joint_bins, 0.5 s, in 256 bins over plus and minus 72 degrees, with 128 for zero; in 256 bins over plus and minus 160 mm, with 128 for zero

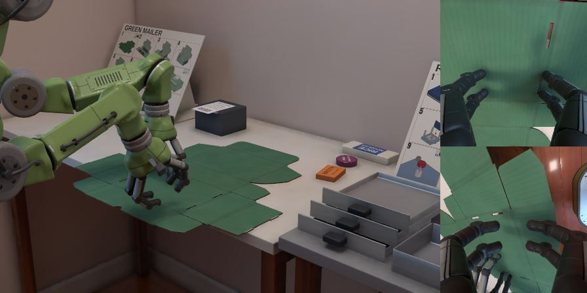R joints -9 -46 49 100 148 94 -3, 415 -160 823, 43 0 -90, -87 27 -41, 37, tips 18 -27 130, 18 26 131, -18 26 131, -18 -26 131. L joints -22 18 24 58 138 123 71, 542 10 796, 1 0 -100, -3 100 -1, 88, tips 19 52 146, 18 -52 146, -18 -52 146, -18 52 146. Torso joints 710. Base. Camera -405 -1137 1373, 67 66 -33, 70 -71 -1

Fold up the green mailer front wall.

109 123 112 130 128 96 137 76 128 128 128 128 128 128 128 128 128 128 128 128 128 130 125 126 130 125 130 179 128 128 129 128 128 128 128 128 128 128 128 128 128 128 128 128
